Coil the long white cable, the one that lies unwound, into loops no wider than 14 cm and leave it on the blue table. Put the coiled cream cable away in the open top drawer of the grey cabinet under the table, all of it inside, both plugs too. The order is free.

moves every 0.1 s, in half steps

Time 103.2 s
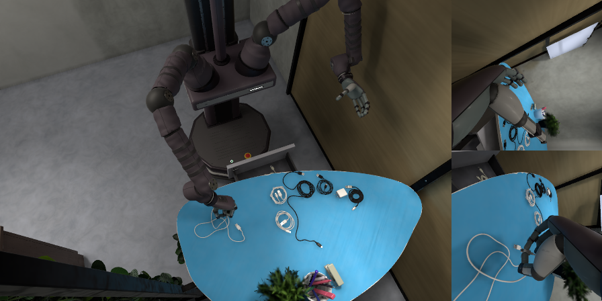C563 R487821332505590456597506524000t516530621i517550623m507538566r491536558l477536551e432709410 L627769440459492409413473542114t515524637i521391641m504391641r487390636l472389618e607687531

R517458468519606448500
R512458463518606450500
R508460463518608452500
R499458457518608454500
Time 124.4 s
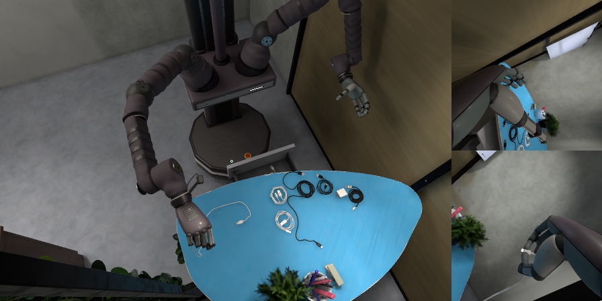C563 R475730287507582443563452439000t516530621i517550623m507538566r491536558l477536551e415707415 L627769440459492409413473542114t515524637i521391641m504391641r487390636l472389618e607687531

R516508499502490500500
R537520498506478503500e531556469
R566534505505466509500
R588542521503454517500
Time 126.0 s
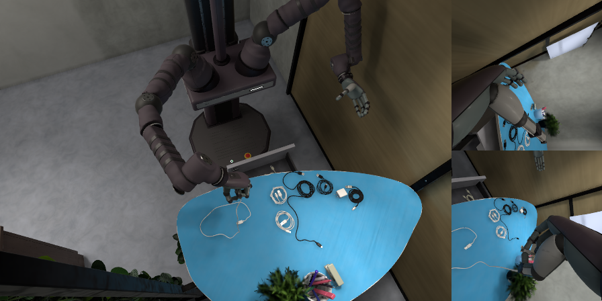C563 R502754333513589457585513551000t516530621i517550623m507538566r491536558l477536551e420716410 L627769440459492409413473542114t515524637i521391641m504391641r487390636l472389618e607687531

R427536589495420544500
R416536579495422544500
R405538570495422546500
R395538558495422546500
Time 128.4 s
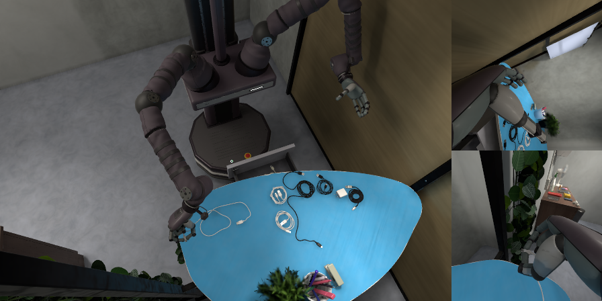C563 R450792300509587451409487460000t516530621i517550623m507538566r491536558l477536551e422715410 L627769439459492409413473541114t515524637i521391641m504391641r487390636l472389618e607687531

R576532456490416539500
R580532467492416537500
R582532481492416537500
R579530491493422533500
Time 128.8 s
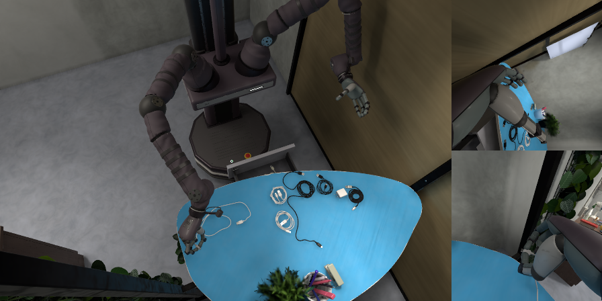C563 R462798294513587453441468426000t516530621i517550623m507538566r491536558l477536551e424718409 L627769440459492409413473542114t515524637i521391641m504391641r487390636l472389618e607687531

R555520499494444523500
hold
hold
hold
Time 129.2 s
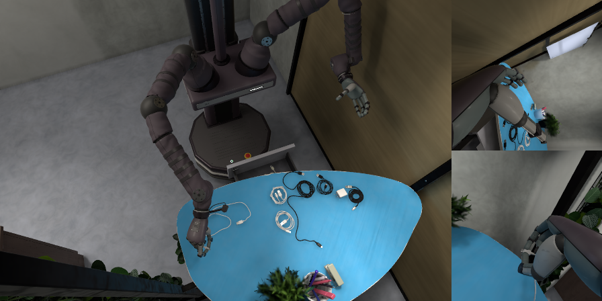C563 R470800294515588454464462415000t516530621i517550623m507538566r491536558l477536551e425718408 L627769440459492409413473542114t515524637i521391641m504391641r487390636l472389618e607687531

hold
R500500502500498502500
R511504506499486506500
R527508510498472512500
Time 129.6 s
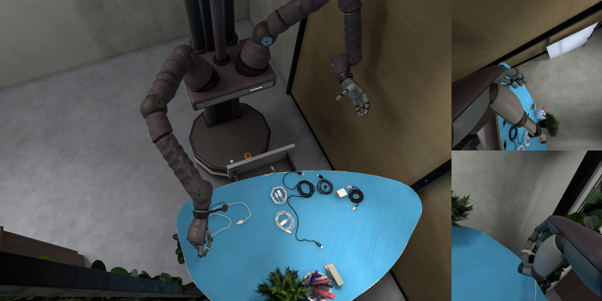C563 R470801294515588454466461414000t516530621i517550623m507538566r491536558l477536551e425718408 L627769440459492409413473542114t515524637i521391641m504391641r487390636l472389618e607687531

R544512517496452522500
R557516524493436527500e498500500
R564522533493424533500e498498502
R566526543492418535500e500498500
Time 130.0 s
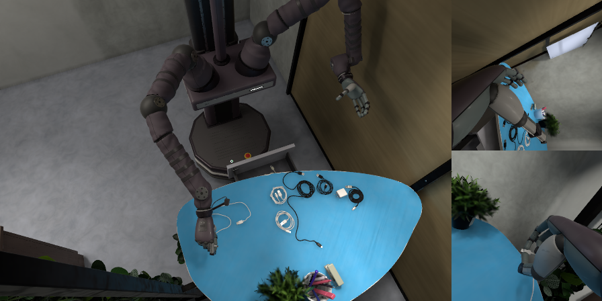C563 R478803297516589457500456410000t516530621i517550623m507538566r491536558l477536551e425718408 L627769440459492409413473542114t515524637i521391641m504391641r487390636l472389618e607687531

R570530558494416536500e504494501
R573532573494414534500
R565534584496414534500
R555534586494414536500
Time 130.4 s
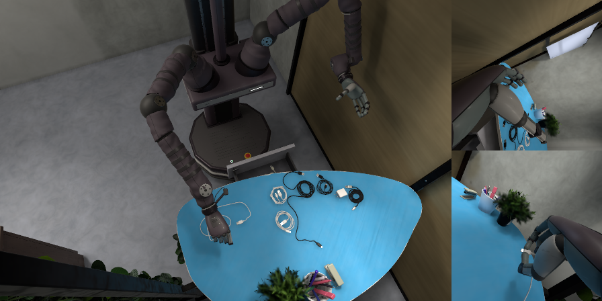C563 R490809307517591462549459423000t516530621i517550623m507538566r491536558l477536551e425716409 L627769440459492409413473542114t515524637i521391641m504391641r487390636l472389618e607687531

R542532588494416537500
R530532586492416537500
R521530582490416537500
R509530579488416538500
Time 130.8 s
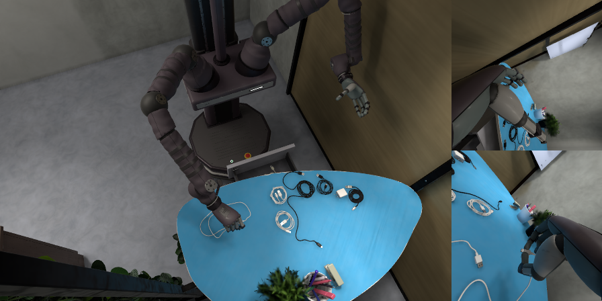C563 R497814321515593466585470457000t516530621i517550623m507538566r491536558l477536551e427714409 L627769440459492409413473542114t515524637i521391641m504391641r487390636l472389618e607687531

R496530572488418538500
R487528565488418538500
R476528559485418540500
R469528552485418540500e523494498
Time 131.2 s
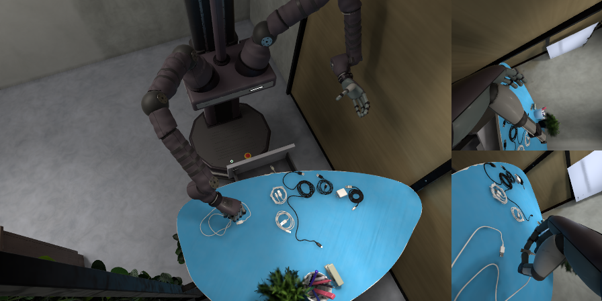C563 R495819331511593464599490502000t516530621i517550623m507538566r491536558l477536551e428713409 L627769440459492409413473542114t515524637i521391641m504391641r487390636l472389618e607687531

R464528545485418540500e527496496
R461526538485418540500e531498495
R458528532486418538500
R457526527486418538500
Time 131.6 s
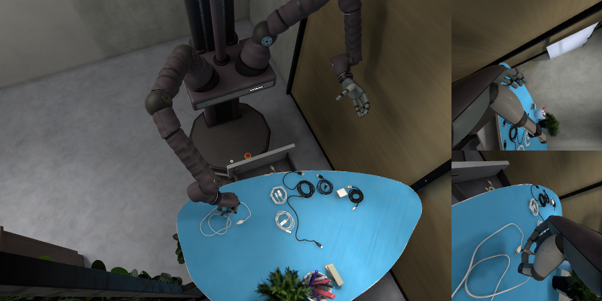C563 R490824338507591460588513547000t516530621i517550623m507538566r491536558l477536551e432712409 L627769440459492409413473542114t515524637i521391641m504391641r487390636l472389618e607687531

R456528519488418538500
R459526514488418538500
R461528506490416539500
R461526502490416539500
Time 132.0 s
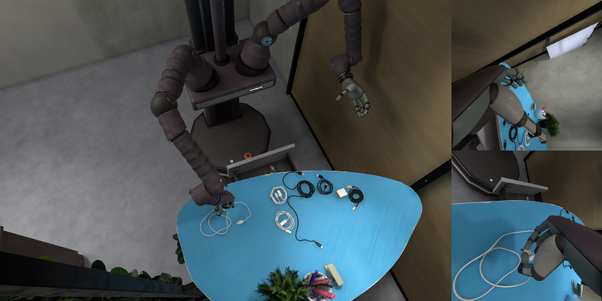C563 R483828340507590457553533578000t516530621i517550623m507538566r491536558l477536551e437714408 L627769440459492409413473542114t515524637i521391641m504391641r487390636l472389618e607687531

R464528496492416537500
R465528492494416537500
R469528489498418538500t502510496
R472528485500418538500
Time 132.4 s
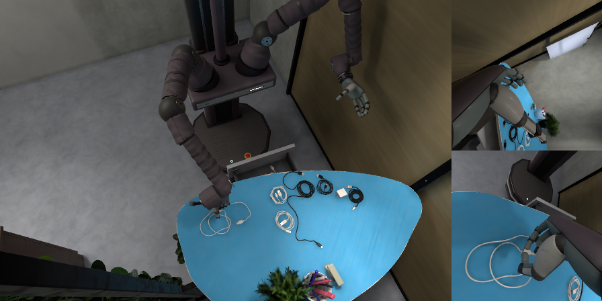C563 R478833339509590458504542591000t516530621i517550623m507538566r491536558l477536551e444719406 L627769440459492409413473541114t515524637i521391641m504391641r487390636l472389618e607687531

R478530484502426537500
R484530485502434535500
R490530486503450529500
R498526488504464523500t501512495i503488493
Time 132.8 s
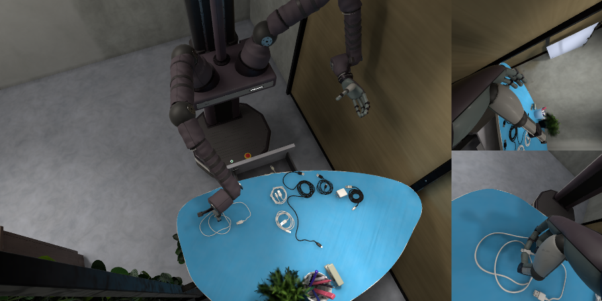C563 R475838337507593463462537585000t517530621i517550623m507538566r491536558l477536551e452726405 L627769440459492409413473541114t515524637i521391641m504391641r487390636l472389618e607687531

R499518492504480515500
hold
Rt502511496i493491494
R498500500
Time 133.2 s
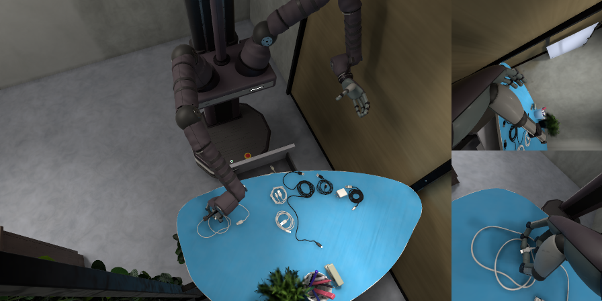C563 R475841336504594465452533581000t514532620i523549623m507538566r491536558l477536551e456730405 L627769440459492409413473542114t515524637i521391641m504391641r487390636l472389618e607687531

Rt504510497i496488493
hold
hold
hold
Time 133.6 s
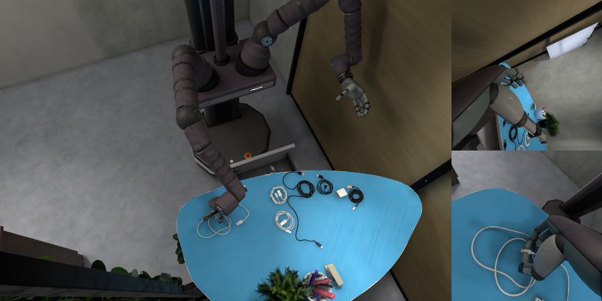C563 R475841336504594465452533581000t516531621i517551624m507538566r491536558l477536551e456730405 L627769440459492409413473542114t515524637i521391641m504391641r487390636l472389618e607687531

hold
R498502502
R498506502
Rt502507497i502492494m500499503r500499503l501499503
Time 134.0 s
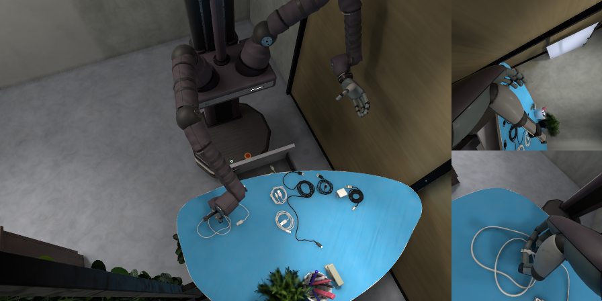C563 R475841336504594465452533581000t516531621i517551624m507538566r491536558l477536551e456731405 L627769440459492409413473542114t515524637i521391641m504391641r487390636l472389618e607687531

Rt501498500i500503497m500499507r500497507l501498505
Rt500493500i499510499m500498512r500498508l501497509
Rt499492501i498511500m500498510r500499507l500499506
Rt499494501i498510502m500498505r500499506l500498505
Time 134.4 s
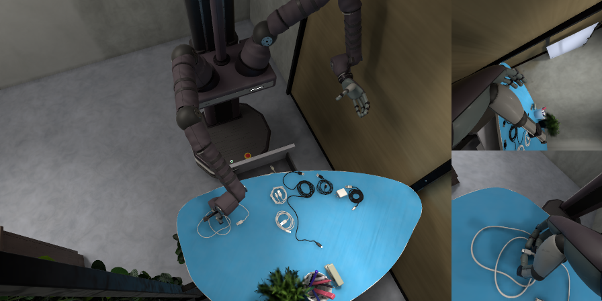C563 R475841335504594465452533581007t516524621i517558621m507535578r491533566l478533560e456731405 L627769440459492409413473542114t515524637i521391641m504391641r487390636l472389618e607687531

Ri499508502m500500502
Ri499506501
R498500502
R498482502i499504502
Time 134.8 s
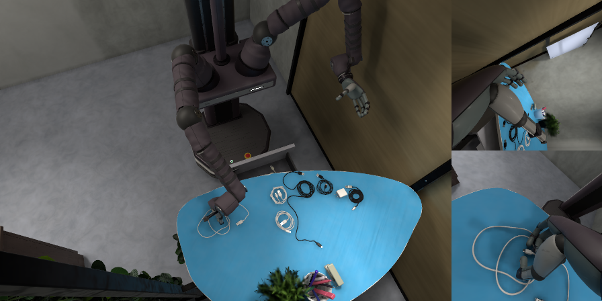C563 R475841335504594465452532582012t516522622i516563622m507535580r491532570l478531562e456731405 L627769440459492409413473542114t515524637i521391641m504391641r487390636l472389618e607687531

R498462502500502498500t500499500i499505502
R500442502499520494500i499503501
R500434502498540488500i500498500
R500444502499566480500i500496499
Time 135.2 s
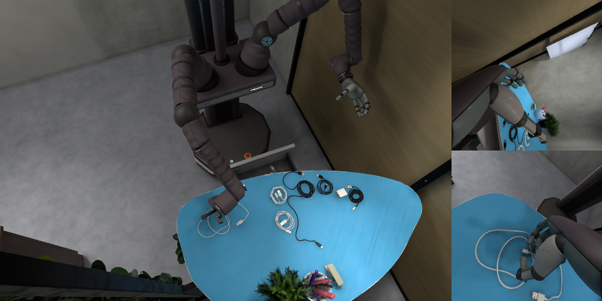C563 R475834336503593464460534585015t515521622i515566624m507535580r491532570l478531562e454726405 L627769440459492409413473542114t515524637i521391641m504391641r487390636l472389618e607687531

R500458502500582474500
R500468502501594472500
R500472500499596469500i500499500
R500474500499598469500
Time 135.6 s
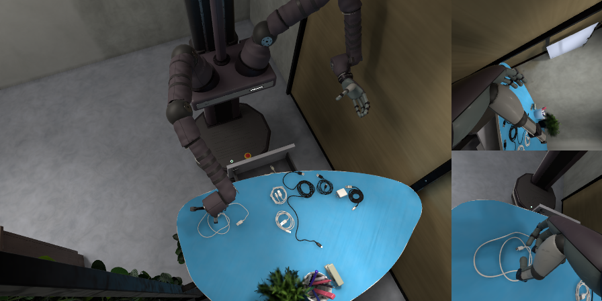C563 R475828336499593463509537592013t516521622i516563623m507535580r491532570l478531562e447722405 L627769440459492409413473542114t515524637i521391641m504391641r487390636l472389618e607687531

R502474500501598470500
R508476499503600470500
R518478499505600470500
R531480497507600473500
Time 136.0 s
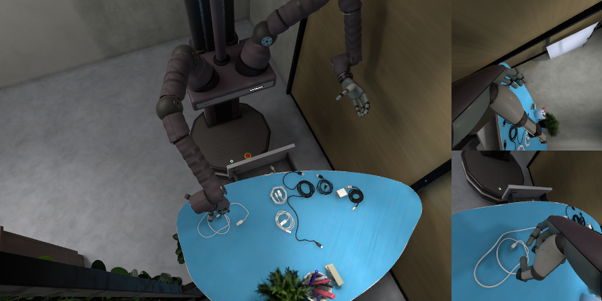C563 R476825335494594465562531572013t516521622i516563623m507535580r491532570l478531562e440716407 L627769440459492409413473542114t515524637i521391641m504391641r487390636l472389618e607687531

R539480496510600475500
R545482495512600478500
R548482494514600478500
R550488494515600480500
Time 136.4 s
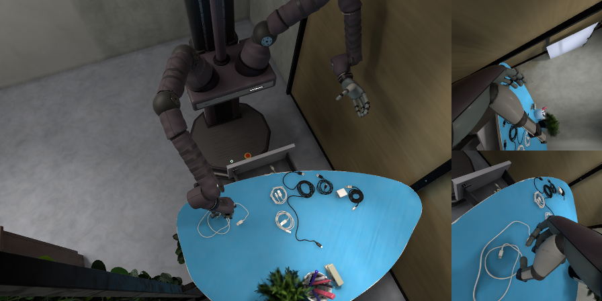C563 R483822335489596476594518528013t516521622i516563623m507535580r491532570l478531562e439712408 L627769440459492409413473542114t515524637i521391641m504391641r487390636l472389618e607687531

R548490494515600482500e543472509
R550498494515600482500
R548504494515600484500
R546510493513600484500
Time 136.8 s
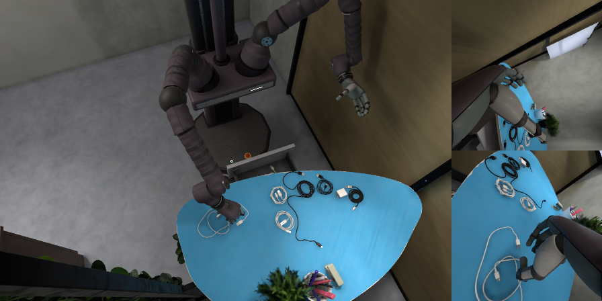C563 R491822334489599491596508475013t516521622i516563623m507535580r491532570l478531562e446708410 L627769440459492409413473542114t515524637i521391641m504391641r487390636l472389618e607687531

R546514493510600486500
R543520497509600485500
R541522497507598485500
R531522499500588486500
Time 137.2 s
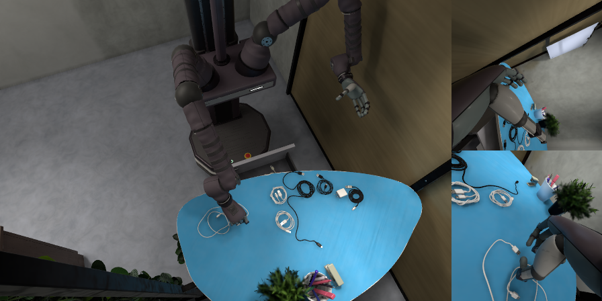C563 R499825334495600502569505428013t516521622i516563623m507535580r491532570l478531562e462705413 L627769440459492409413473541114t515524637i521391641m504391641r487390636l472389618e607687531

R523522498498578489500
R512518498495560493500
R508514499497544495500
R504508501496526497500
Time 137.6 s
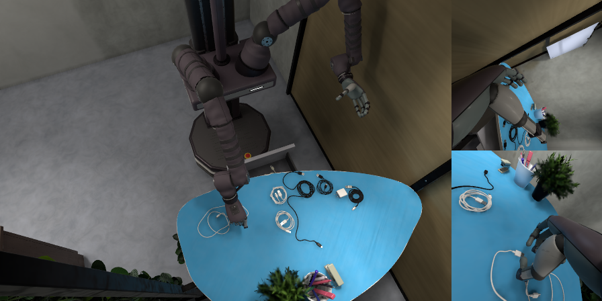C563 R502829334501600501538501407013t516521622i516563623m507535580r491532570l478531562e479707418 L627769440459492409413473541114t515524637i521391641m504391641r487390636l472389618e607687531

R500504502498514500500
R498500502
R498500502
hold
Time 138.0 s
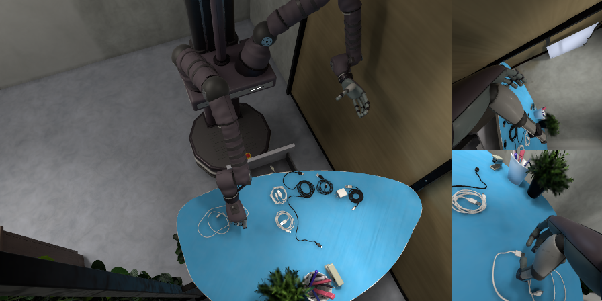C563 R502829334502600500532500405013t516521622i516563623m507535580r491532570l478531562e483708419 L627769440459492409413473542114t515524637i521391641m504391641r487390636l472389618e607687531

hold
R498506498497492504500
R499516494497484508500
R500530490494474511500
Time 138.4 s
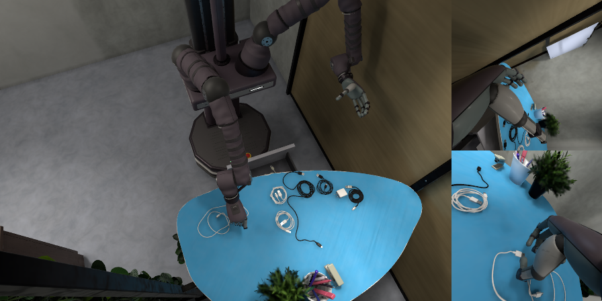C563 R503830333500600500535500406013t516521622i516563623m507535580r491532570l478531562e483709419 L627769440459492409413473542114t515524637i521391641m504391641r487390636l472389618e607687531

R500536488494470513500
R500538488491470515500
R500536490492472513500
R501534492494480509500
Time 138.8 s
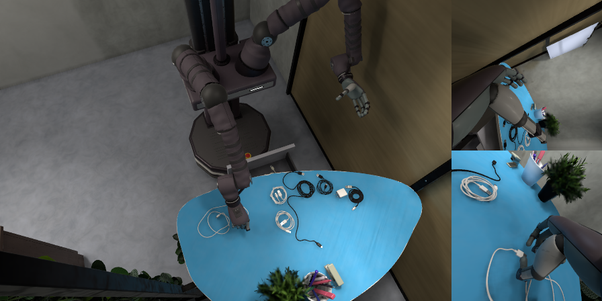C563 R503836331492600495550500413013t516521622i516563623m507535580r491532570l478531562e481714416 L627769440459492409413473542114t515524637i521391641m504391641r487390636l472389618e607687531

R499532496
R498530500
R498524500
R498518502
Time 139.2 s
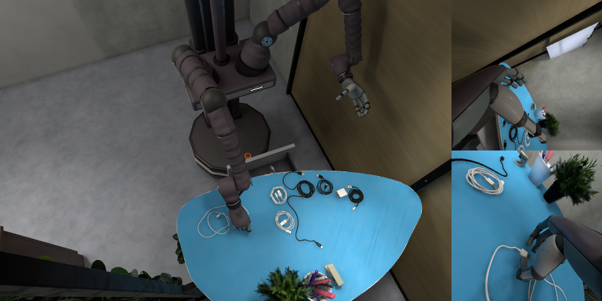C563 R503841330490599494554500416013t516521622i516563623m507535580r491532570l478531562e481719414 L627769440459492409413473542114t515524637i521391641m504391641r487390636l472389618e607687531

R498510502
hold
hold
hold
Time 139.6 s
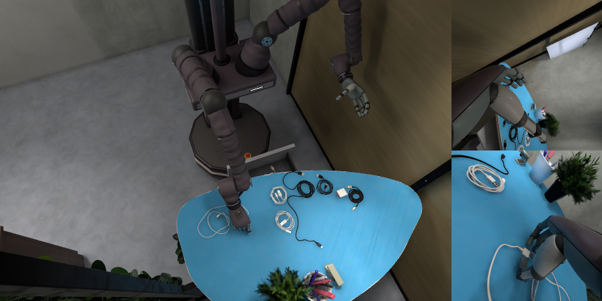C563 R503843330490599494554500416013t516521622i516563623m507535580r491532570l478531562e481720414 L627769440459492409413473542114t515524637i521391641m504391641r487390636l472389618e607687531

hold
hold
hold
R498500500
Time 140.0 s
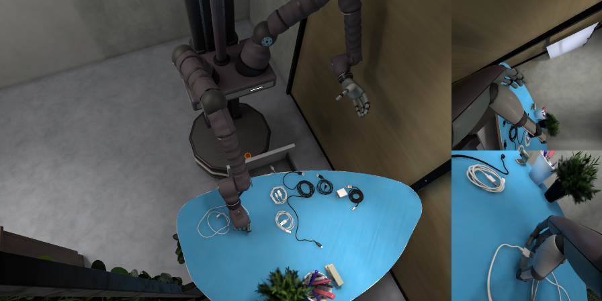C563 R503843330490599494554500416013t516521622i516563623m507535580r491532570l478531562e481720414 L627769440459492409413473542114t515524637i521391641m504391641r487390636l472389618e607687531

hold
hold
Rt501505500i501495500
R498498502
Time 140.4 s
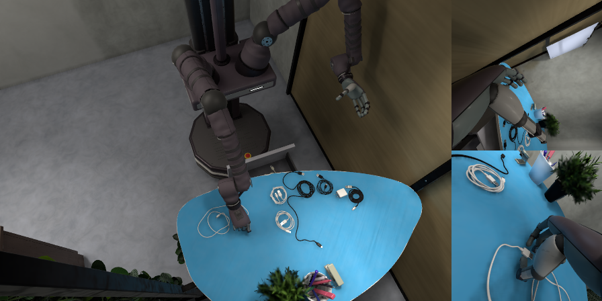C563 R503843330490599494554500416011t516522622i516561623m507535580r491532570l478531562e481720414 L627769440459492409413473542114t515524637i521391641m504391641r487390636l472389618e607687531

Ri501495500
Rt500502500i500495500
Ri500495500
Rt500502500i500495500
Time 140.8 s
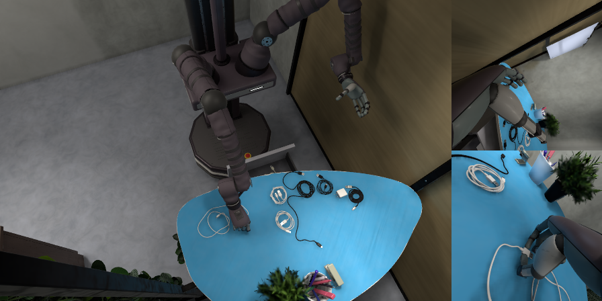C563 R503843330490599494554500416003t516526622i517555623m507535580r491532570l478531562e481720414 L627769440459492409413473542114t515524637i521391641m504391641r487390636l472389618e607687531

Rt500499499i500499499
R498500502t500502499i501497498m500500499r500500499l500501499
Rt500506498i501494496m500500496r500500496l500501497
Rt501509497i502492495
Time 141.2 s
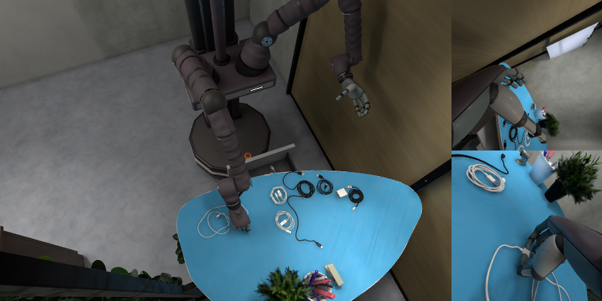C563 R502843330490599494554500416002t516527621i517554622m507535578r491532568l478532561e481720414 L627769440459492409413473542114t515524637i521391641m504391641r487390636l472389618e607687531

R498500502m500500496r500500496l500501497
Rt501509497i502490495m500500496r500501496l500501497
R498502502m500500496l500501497
Rt500508497m500500496r500501497l500501497
